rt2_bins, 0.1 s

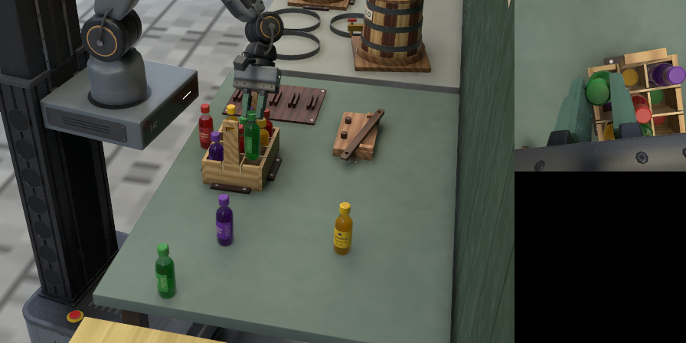R 447 -56 186, 9 -56 -82, -99 -16 0, 20. Base. Camera 1018 -1358 993, -33 76 -56, 92 39 -1

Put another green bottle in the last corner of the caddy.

0 129 128 120 128 128 128 215 128 128 128
